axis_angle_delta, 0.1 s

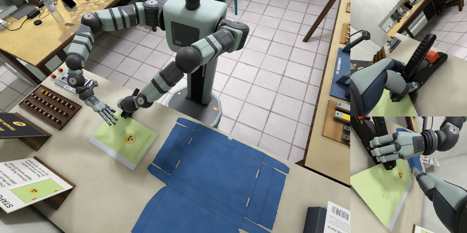R 615 -195 888, 36 9 -93, 1 99 10, 26, tips 46 87 63, 23 121 80, 3 129 85, -15 122 82. L 493 -142 838, -13 -3 -99, 7 100 -3, 19, tips 13 -23 104, 19 -55 105, 3 -54 105, -10 -53 102. Base. Camera 773 344 1606, -39 -28 -87, -49 87 -6

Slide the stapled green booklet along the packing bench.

right position: 4.8 1.6 0.4; rotation: -0.61 -0.70 -0.37 8.1; gripper: 2.5; thumb: 0.0 0.0 0.0; index: -0.1 -0.1 0.1; middle: -0.1 -0.1 0.1; ring: 0.0 -0.1 0.0
left position: 0.0 0.0 0.0; rotation: 0.47 -0.85 -0.23 0.4; gripper: 0.4; thumb: 0.1 -2.9 -1.2; index: -0.2 1.5 -0.6; middle: 0.0 0.8 -0.3; ring: 0.0 0.6 -0.2
base: 0.0 0.0 0.0
